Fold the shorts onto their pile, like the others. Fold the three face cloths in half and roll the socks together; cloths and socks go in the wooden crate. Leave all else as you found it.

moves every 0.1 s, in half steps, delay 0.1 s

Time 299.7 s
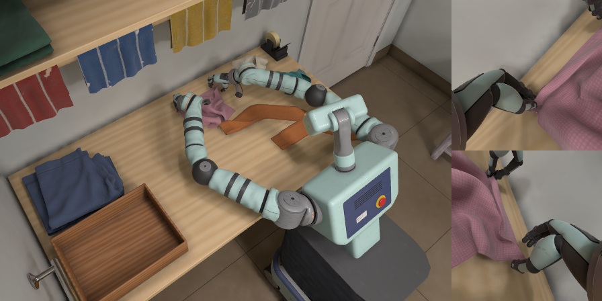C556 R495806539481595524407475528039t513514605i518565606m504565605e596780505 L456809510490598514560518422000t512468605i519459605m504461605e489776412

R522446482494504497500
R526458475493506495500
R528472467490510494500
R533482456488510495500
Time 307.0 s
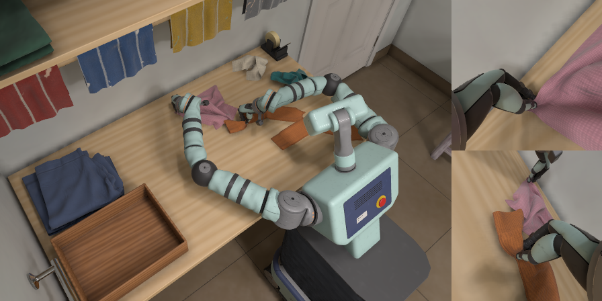C556 R525810496500600500416500554000t512531605i518542606m504542605e612776517 L454808508490598514561518423000t512468605i519459605m504461605e488776411

R527492504 L489496483500496500500
R527492504 L489494483
R527492504 L489494483500496500500
R527492504 L489496483500496500500
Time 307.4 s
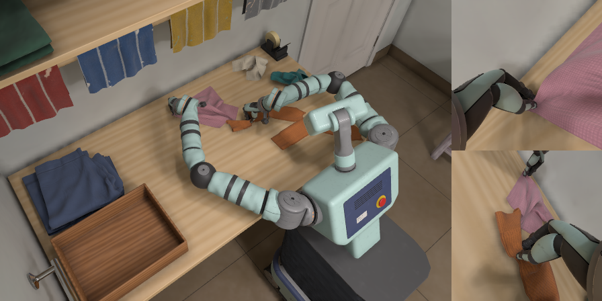C556 R530809497500600500416500554000t512531605i518543606m504542605e616775519 L451808505490598514563517424000t512468605i519459605m504461605e487776408

R527492504 L487496484500496500500
R526494502 L487496484i495524486
R524494503 L487496484500496500500
R523494501 L485496485
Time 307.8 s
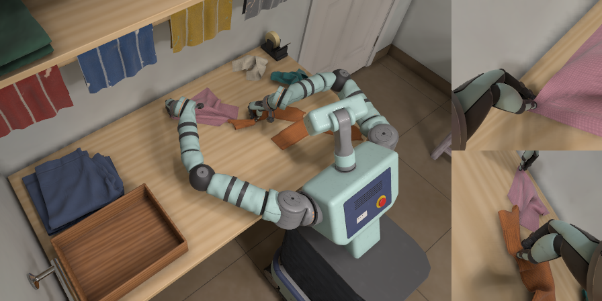C556 R535808498500600500416500554000t513533605i518545606m504542605e620774521 L449808502490599514565517426000t512469605i519460605m504461605e487776406

R523496501i496472485 L486496487m501511493
R521496501 L487496489499496503500
R514498502t503531481 Lm501511493
Lt503464480
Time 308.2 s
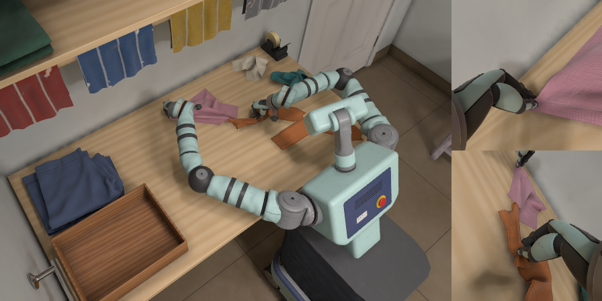C556 R539807498500600500416499554000t516538603i519550607m504542606e623773522 L447808500490599514566517427000t514469605i518460605m503462605e486775404

Rt501528482
hold
hold
hold
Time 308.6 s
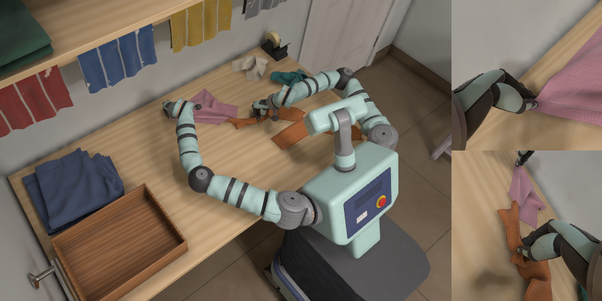C556 R539807499500600500416500554000t518540603i520551608m504537603e624773522 L447808500490599514567517427000t514469605i518460605m503462605e486775404

Rm500498499 L495496496
hold
Rt500527483
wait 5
L494496497
L492498497
L489498497
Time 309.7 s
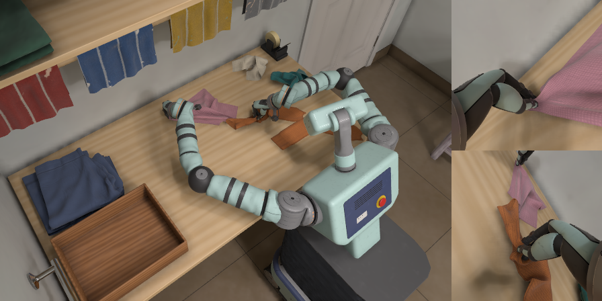C556 R539807499500600500416500554000t518540603i520551608m504532600e624773522 L447808500490599513567517427000t514469605i518460605m503462605e486775404

L489496497
L489496497
L489496497
L488498495
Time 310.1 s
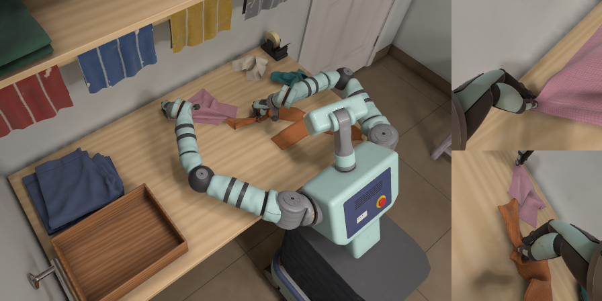C556 R539807499500600500416500554000t518541603i520552608m504532600e624773522 L446808500490599514567517427000t514469605i518460605m503462605e486776405

L487498496
L487496496
L487496498
L487496496
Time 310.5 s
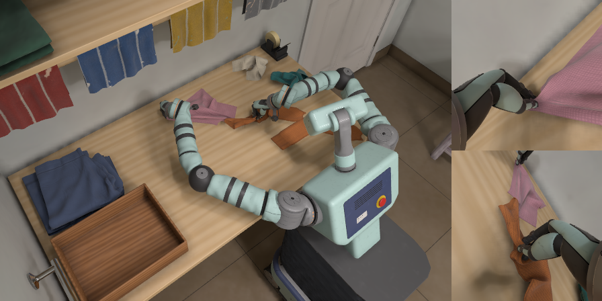C556 R539807499500600500416500554000t518542602i520553608m504532600e624773522 L444808500490599514567517427000t514469605i518460605m503462605e486776406

L487496496
L487498496
L486498494
L486496494
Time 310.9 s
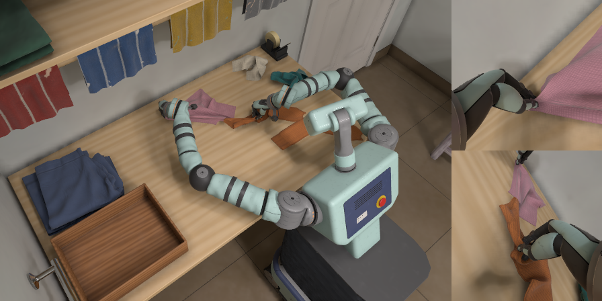C556 R539807499500600500416500554000t518542602i520554608m504532600e624773522 L443808500491599514567516427000t515469605i518460605m503462605e487776406

L486496494
L486496494
L484496495
L484496495
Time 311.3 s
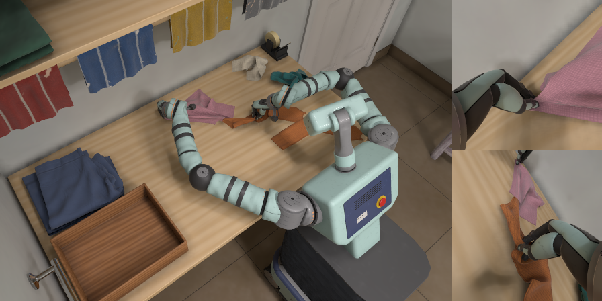C556 R539807499500600500416500554000t519543602i520555608m504532600e623773522 L442808500491599514567516427000t515470605i518461605m503463604e487776407

L484496495t502463479
R511498499 L484496495
L484496495
L483498493
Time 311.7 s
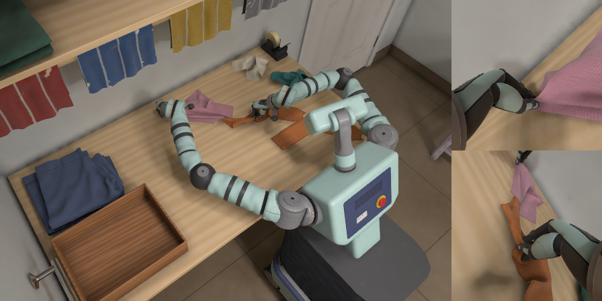C556 R539807498500600500416500554000t519544601i520556609m504532600e623773522 L440808500491599514567516427000t516470605i518461605m503463604e487776408

Rt498522485 L483498493
L485496492
R502496499500500500500 L505496497500500500500
L506496495499500503500
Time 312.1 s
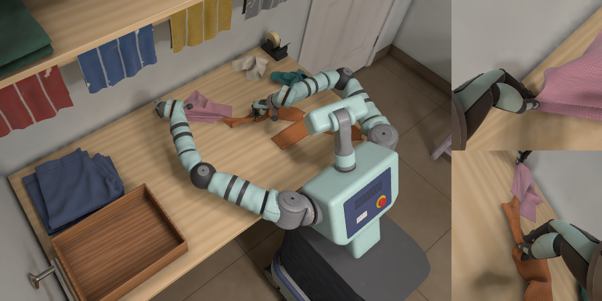C556 R538807498500600500416500554000t520545601i520558609m504532600e623773522 L439808500491599514566516427000t516470605i518460605m504463604e488776409

hold
hold
hold
hold
L503484492
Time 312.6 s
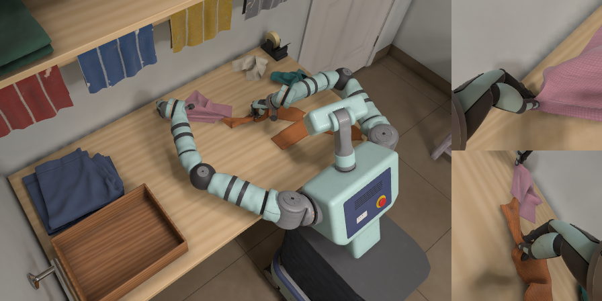C556 R538807498499600500416499555000t520545601i520557609m504532600e623773522 L441808500491599514566516427000t516470605i518460605m504464604e487776408

L511472490499500503500
L515464490497502504500
L520458490497504504500
L524456490
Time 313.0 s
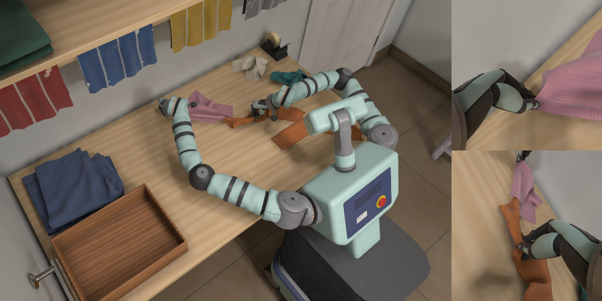C556 R538807498499600500416499555000t520545601i520556608m504532600e623773522 L444802499490599513565516426000t516470605i518460605m504464604e487774406

L526454489498504501500
R506498499 L528448490498506501500
Rm500499499 L533446490498506501500
L536444488496506500500
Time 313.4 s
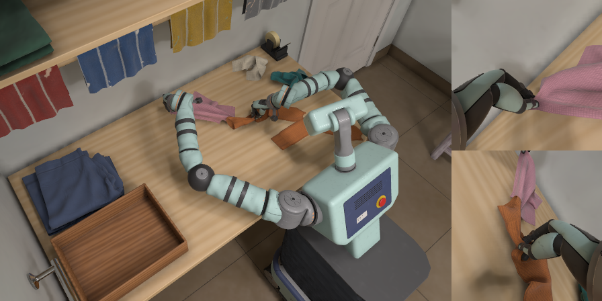C556 R538807498499600500416499554000t519545601i520556608m504532600e623773522 L450793497490599512562516423000t516469605i518460605m504464604e486770403

L538442487496506500500m501508495
L540440486496508497500
L540438486495510496500
L540438486494512497500
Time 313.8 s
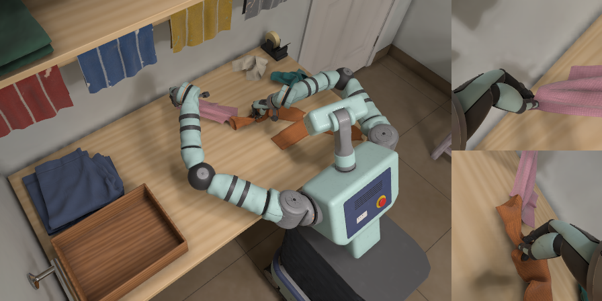C556 R539807498500600500416500554000t519544601i520555608m504531599e623773522 L458781494492599510558513419000t516469605i518460605m504465604e487765401

L541438483494512497500
L543440482494510497500
L543442482495510498500e510468506
L541444483496510497500
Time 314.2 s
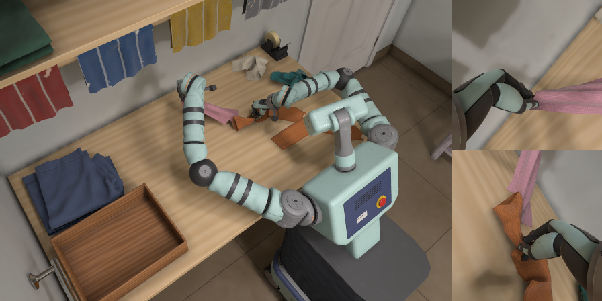C556 R539807498500600500416500554000t519544601i520555608m504531599e623773522 L466768490495600506551507414000t515469605i518460605m504465604e488759401

L538446482495510496500
L538448482496508497500
L540450481497508499500
L537454481497508499500
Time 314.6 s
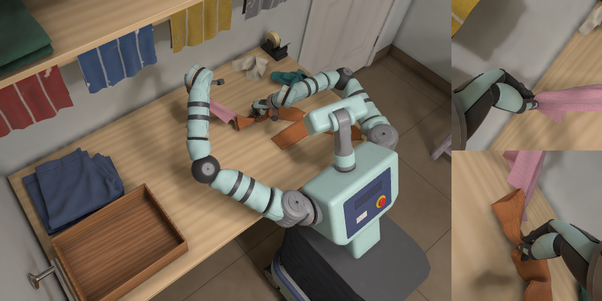C556 R539807498500600500416500554000t519544601i520555608m504531599e623773522 L475757487497600503545504411000t515469605i518460605m504465604e491752400

L534458482496506497500
L532460483496504497500
L530464484497504499500
L527468486498506501500
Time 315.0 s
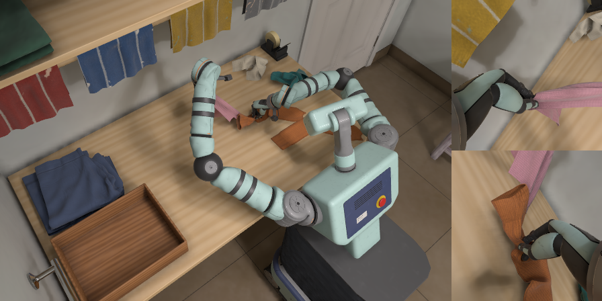C556 R539807498500600500416500554000t519544601i520555608m504531599e623774522 L482749483498600501541502409000t515469605i518460605m504465604e493747400

L523472488499504498500
R502498499 L516480492499502498500
hold
hold
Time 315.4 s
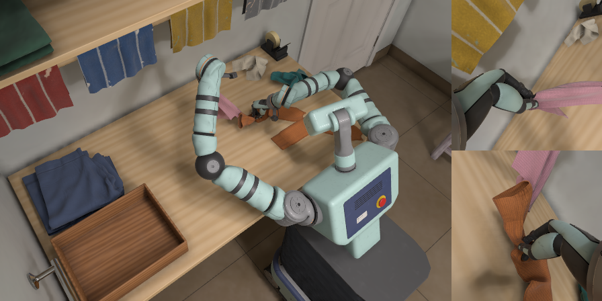C556 R538807498500600500416500554000t519544601i520555608m504531599e623774522 L485744481498600500539501408000t515469605i518460605m504465604e494744400

hold
hold
hold
hold
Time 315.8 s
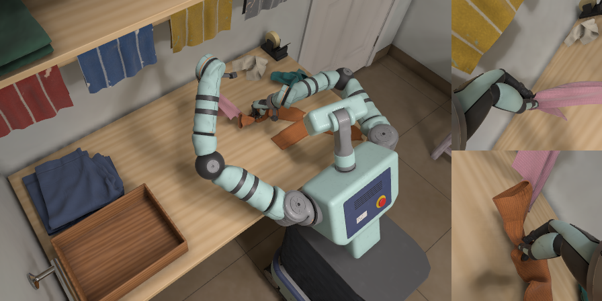C556 R538807498500600500416500554000t519544601i520555608m504531599e623774522 L485745481499600500539501408000t515469605i518460605m504465604e494744400

hold
hold
hold
hold
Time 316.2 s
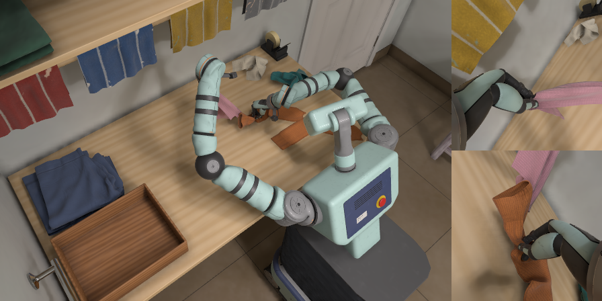C556 R538807498500600500416500554000t519544601i520555608m504531599e623774522 L485745481499600500539501408000t515469605i518460605m504465604e494744400

hold
hold
hold
hold
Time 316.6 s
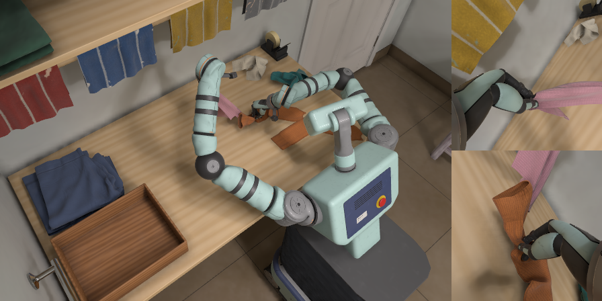C556 R538807498500600500416500554000t519544601i520555608m504531599e623774522 L485745481499600500539501408000t515469605i518460605m504465604e494744400

hold
hold
hold
hold
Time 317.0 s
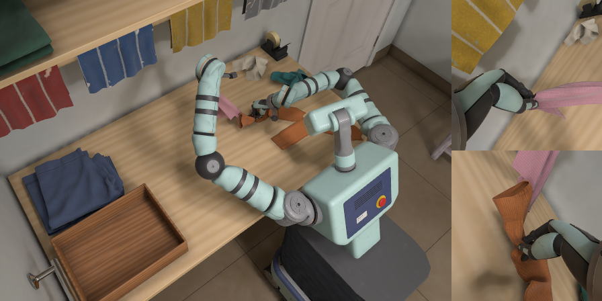C556 R538807498500600500416500554000t519544601i520555608m504531599e623774522 L485745481499600500539501408000t515469605i518460605m504465604e494744400

hold
hold
hold
hold
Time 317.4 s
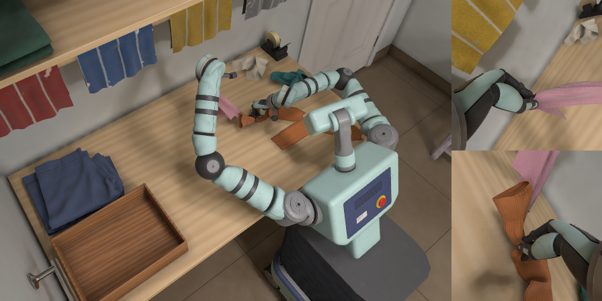C556 R538807498500600500416500554000t519544601i520555608m504531599e623774522 L485745481499600500539501408000t515469605i518460605m504465604e494744400

hold
hold
hold
hold
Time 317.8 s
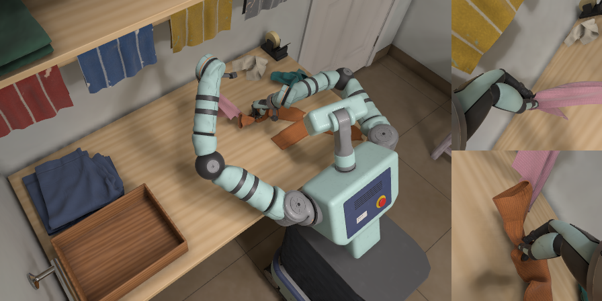C556 R538807498500600500416500554000t519544601i520555608m504531599e623774522 L485745481499600500539501408000t515469605i518460605m504465604e494744400

hold
hold
hold
hold
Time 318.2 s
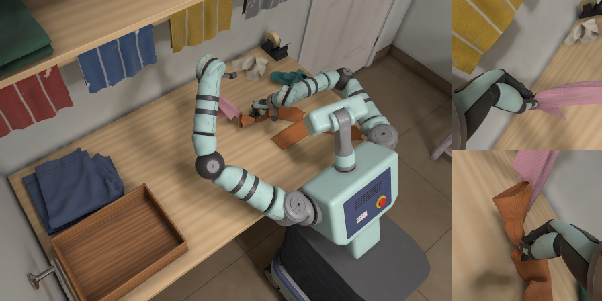C556 R538807498500600500416500554000t519544601i520555608m504531599e623774522 L485745481499600500539501408000t515469605i518460605m504465604e494744400

hold
hold
hold
R502502499
R502514499
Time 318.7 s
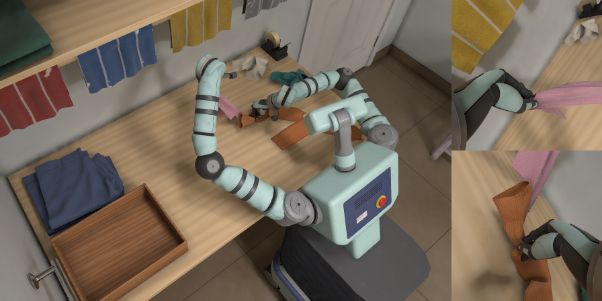C556 R538807498500600500416500554000t519544601i520555608m504531599e623774522 L485745481499600500539501408000t515469605i518460605m504465604e494744400

R504522498
R504522498
R504516500
hold
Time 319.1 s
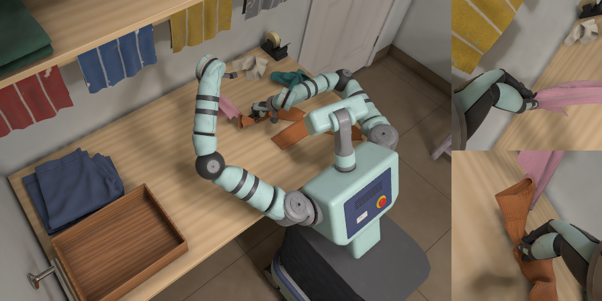C556 R538810498498600500416498554000t519544601i520555608m504531599e623776522 L486744481498600500539501408000t515469605i518460605m504465604e494744400

R503514501
hold
L500496500
R503512501
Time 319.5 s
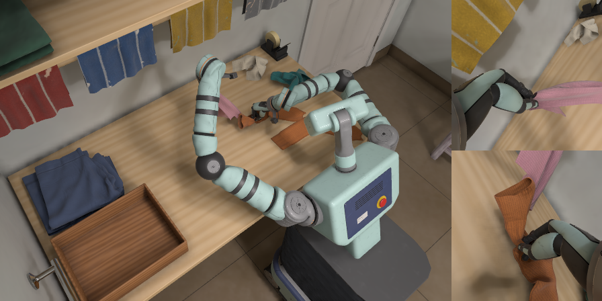C556 R538810498498600500416498554000t519544601i520555608m504531599e624776523 L485745481498600500539501408000t515469605i518460605m504465604e494745400

hold
hold
L488508504500496500500
L475520508503492501500
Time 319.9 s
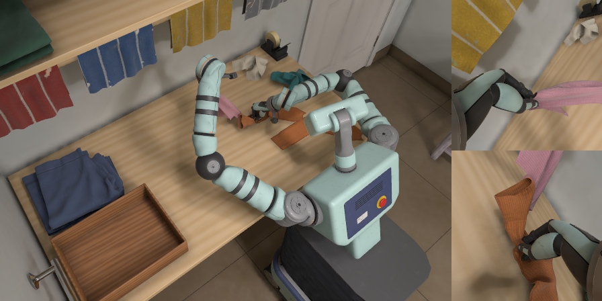C556 R538810498498600500416498554000t519544601i520555608m504531599e624776523 L485745481498600500539501408000t515469605i518460605m504465604e494745400

L467530510503492501500
L465534511502490499500
L463540510502488499500
L459546512503488501500
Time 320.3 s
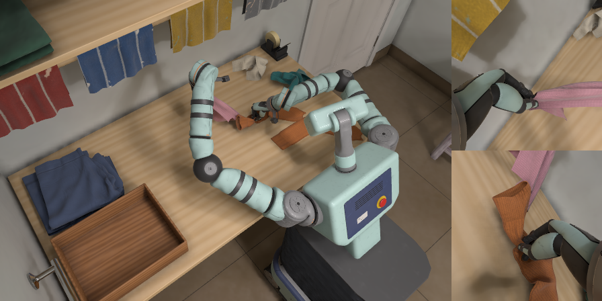C556 R538810498498600500416498554000t519544601i520555608m504531599e624776523 L477753483499600502546502411000t515469605i518460605m504465604e492749400

L457550513504488503500
L456554511504486503500
L456558511505486502500
L456560511506486503500
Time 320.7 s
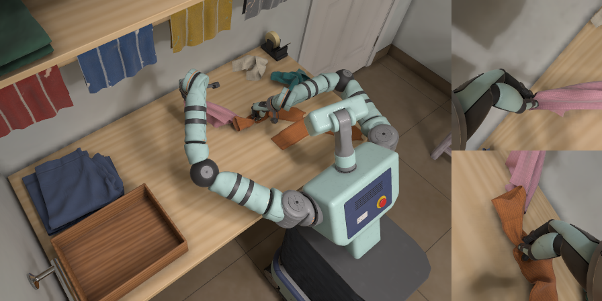C556 R538810498498600500416498554000t519544601i520555608m504531599e624776523 L467765486497600504555505416000t515469605i518460605m504465604e489755399

L458562511507486505500
L460564510507486505500
L463564508507486505500
L467562506507488505500e493526495
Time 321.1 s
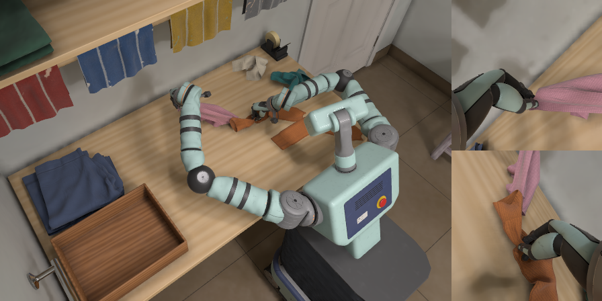C556 R538810498498600500416498554000t519544601i520555608m504531599e624776523 L458780489494599509563511423000t515469605i518460605m504465603e486762397

L471560506506492503500
L475558504504496503500
L479558502504498503500
L483552502504500503500
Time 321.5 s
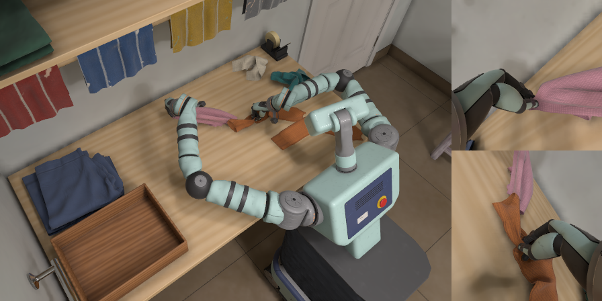C556 R538810498498600500416498554000t519544601i520555608m504531599e624776522 L451794490491599512567515427000t516469605i518460605m504465603e485768396

L487544500
L489538501501500502500
L494522501
hold
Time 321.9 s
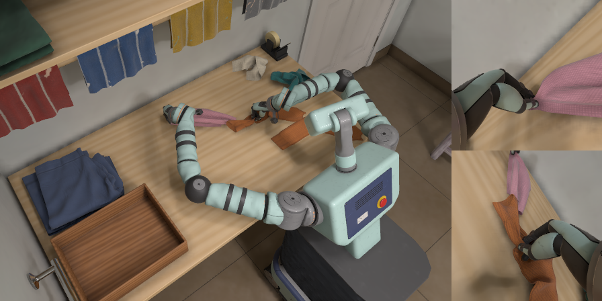C556 R538810498498600500416498554000t519544601i520555608m504531599e624776522 L449804490490599514566517427000t516469605i518460605m504465603e484773394

R504512500
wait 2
L495498498
L490496498
L488496499
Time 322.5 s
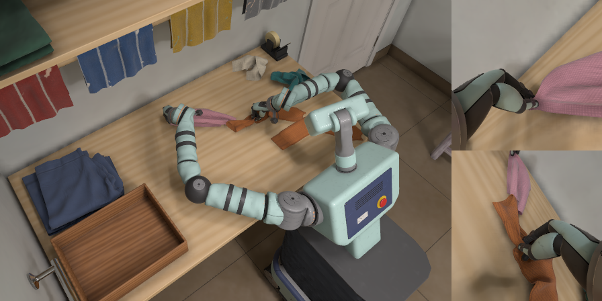C556 R538810498498600500416498554000t519544601i520555608m504531599e624776522 L448804490490598514566517427000t516469605i518460605m504465603e484774394

L488496499
L487496498
L487496498
L487496498
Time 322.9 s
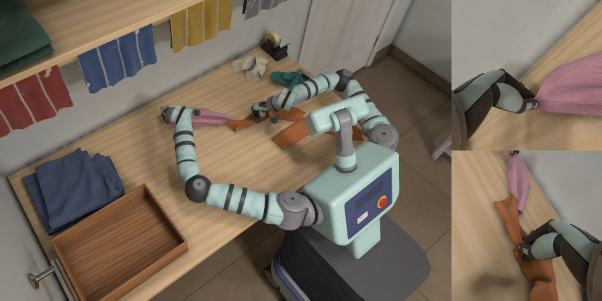C556 R538810498498600500416498555000t519544601i520555608m504531599e624776522 L446804490490599514566517427000t516469605i518460605m504465604e484774395

R504514500 L487498496
L485498497
L485496497
L485496497
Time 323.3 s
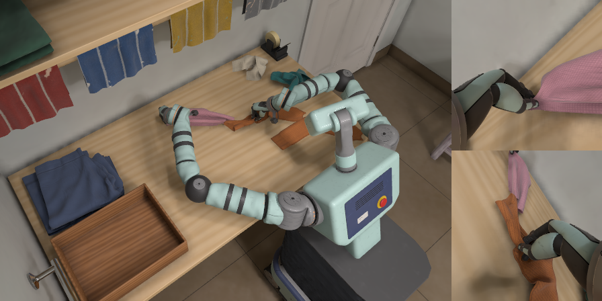C556 R538810498498600501416498555000t519544601i520555608m504531599e624776522 L444804490490599514566517427000t516469605i518460605m504465604e484774395

L485496497
L485496497
L485496497
L482496496
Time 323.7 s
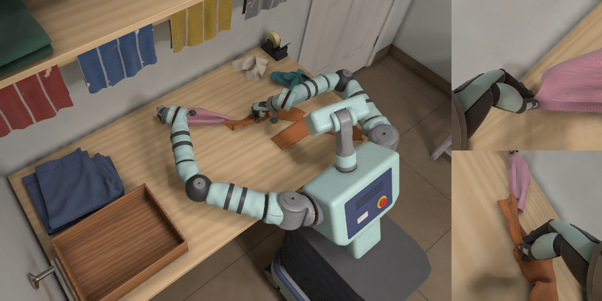C556 R538810498498600500416498555000t519544601i520555608m504531599e623776522 L442804490490599514566517427000t516469605i518460605m504465604e484775396

L481496494
L481496494
L481496494
L479496495
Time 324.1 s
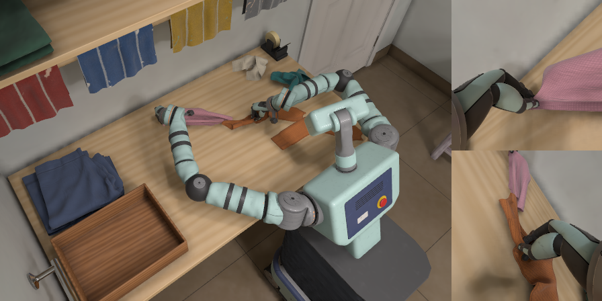C556 R538810498498600500416498555000t519544601i520555608m504531599e623776522 L440804490491599514566517427000t517469605i518460605m504465604e484775397

L479496495
L481496494
L480496492
L478496493
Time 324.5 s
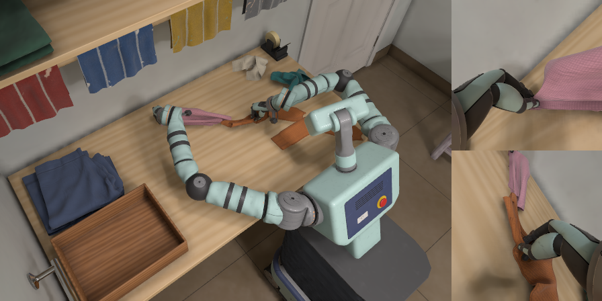C556 R538810498498600500416498555000t519544601i520556608m504531599e623776522 L438804490491599514566517427000t518469605i518460605m504466603e484775398

L478496493
L478496493
L478496493t500463479
L478494493
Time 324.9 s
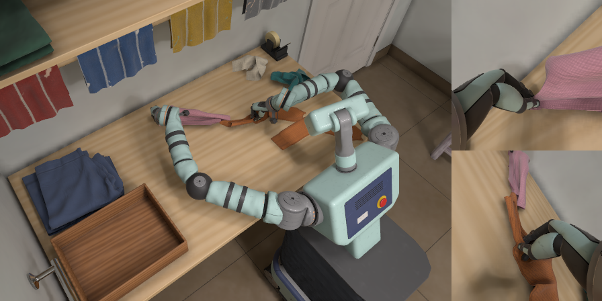C556 R537810498497600500416498555000t520545601i520557609m504532599e623776522 L436804490491599514566517427000t518469605i519460605m504467603e484775398

R510516502 L477494491
L477496491
L476496492t495462479
L476496492
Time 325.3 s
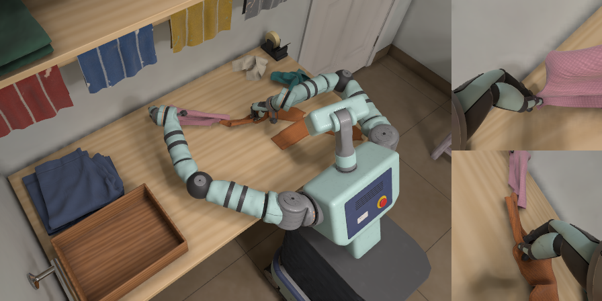C556 R537810498497600501416497555000t520545601i521557609m504532599e623776522 L434804489491599514566517426000t526471605i518461604m505472599e485776399

L477496491m500499500
L492498502t493477486i498514491
L495496503t492479487
R506514499 L494496501i498513492m500498501
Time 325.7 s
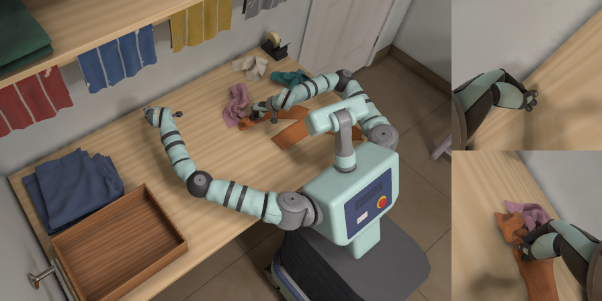C556 R538810498498600501416498554000t519544601i520556608m504532599e624776522 L430804488490599514566517427000t526455600i517468601m505472599e485776401

L493496499t490492497i500504498m499493504
L495496498
L495496498t492484492i499509494m500497501
L493496499t493484492i500509493
